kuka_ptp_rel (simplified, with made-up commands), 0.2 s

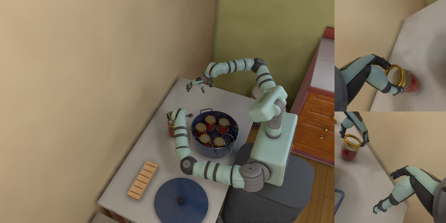R joints 81 80 -57 106 101 -77 56, 558 -264 1043, 0 0 -100, 97 26 0, 81, tips 13 -11 103, 18 89 104, 3 89 105. L joints 81 25 -49 76 79 -86 51, 609 -36 963, 0 0 -100, -82 58 1, 58, tips 13 -4 105, 18 -75 105, 3 -75 105. Torso joints 217. Base. Camera 105 937 2345, 32 -57 -76, -90 -44 -4

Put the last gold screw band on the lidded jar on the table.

L: PTP_REL {A1 -0.67, A2 -0.41, A3 -0.19, A4 0.05, A5 -0.84, A6 1.22, A7 -1.44}
L: GRIP(43.2)
